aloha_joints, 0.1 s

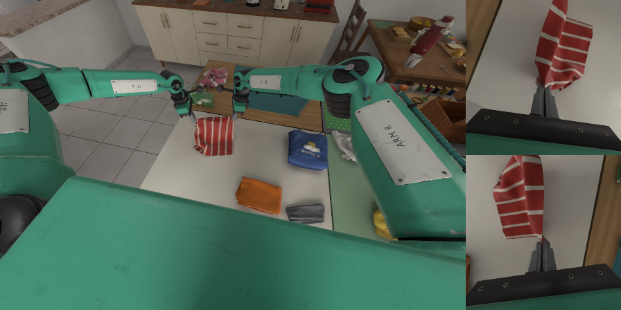R joints 93 -8 -125 51 -53 58 123, 680 129 940, -5 20 -98, 97 25 1, 2. L joints 90 53 -111 91 -82 59 139, 627 320 939, 5 -20 -98, -97 -26 1, 2. Torso joints 727. Base. Head 12 58. Camera 125 17 1503, 51 11 -85, 21 -98 0
[1.573, 0.920, -1.943, 1.583, -1.426, 1.038, 2.431, 0.01, 1.615, -0.148, -2.175, 0.885, -0.933, 1.011, 2.144, 0.02, 0.727, 0.000, 0.000, 0.000, 0.208, 1.013]

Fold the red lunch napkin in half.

[1.592, 0.939, -1.941, 1.619, -1.436, 1.048, 2.450, 0.00, 1.643, -0.132, -2.173, 0.932, -0.932, 1.007, 2.165, 0.00, 0.727, 0.000, 0.000, 0.000, 0.208, 1.013]
